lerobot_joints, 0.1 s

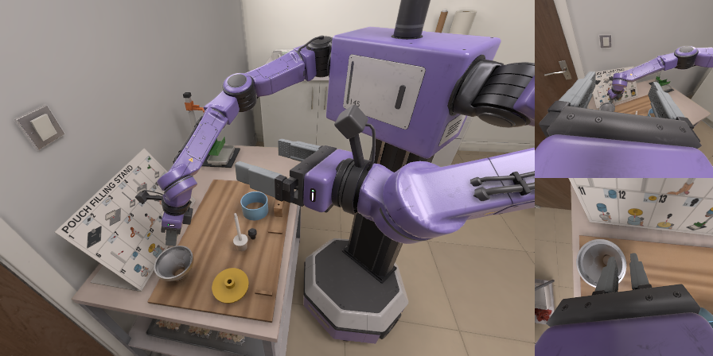R joints 80 20 74 49 55 72 51, 693 -223 129, 29 -18 -94, -53 -85 0, 24. L joints 128 54 44 107 47 -41 67, 546 81 488, 27 -96 -7, -96 -26 -14, 94. Torso joints 834. Base. Camera 733 351 710, -45 -65 -62, -79 61 -6
{"right_j1.pos": 79.8, "right_j2.pos": 19.8, "right_j3.pos": 74.4, "right_j4.pos": 49.5, "right_j5.pos": 55.0, "right_j6.pos": 72.1, "right_j7.pos": 50.6, "right_grip.pos": 26, "left_j1.pos": 128.5, "left_j2.pos": 54.3, "left_j3.pos": 44.0, "left_j4.pos": 106.9, "left_j5.pos": 47.3, "left_j6.pos": -41.2, "left_j7.pos": 66.9, "left_grip.pos": 100, "t1.pos": 833.6, "forward.pos": 0.0, "left.pos": 0.0, "turn_left.pos": 0.0}

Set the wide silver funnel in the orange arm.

{"right_j1.pos": 76.8, "right_j2.pos": 17.4, "right_j3.pos": 74.8, "right_j4.pos": 44.6, "right_j5.pos": 55.5, "right_j6.pos": 69.4, "right_j7.pos": 50.1, "right_grip.pos": 26, "left_j1.pos": 128.4, "left_j2.pos": 54.3, "left_j3.pos": 44.0, "left_j4.pos": 106.8, "left_j5.pos": 47.3, "left_j6.pos": -41.3, "left_j7.pos": 66.9, "left_grip.pos": 100, "t1.pos": 833.6, "forward.pos": 0.0, "left.pos": 0.0, "turn_left.pos": 0.0}
